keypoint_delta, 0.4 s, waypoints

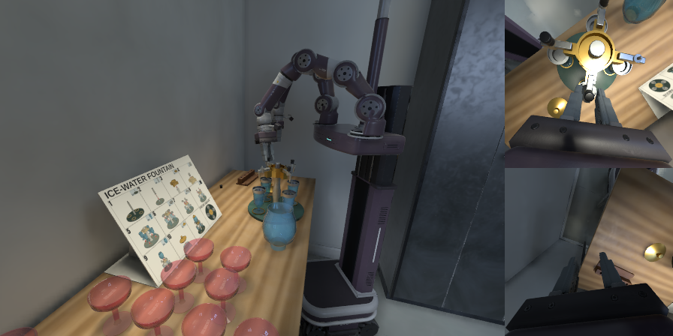R 168 270 1486, 1 100 -1, 25 -1 -97, 40. L 78 277 1021, 13 95 -28, -89 -1 -46, 26. Base. Camera 507, 0 30 95, 100 -1 0

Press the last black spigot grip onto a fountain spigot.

R445524455501500496499500505 L493472485440500470561501532 B500499500
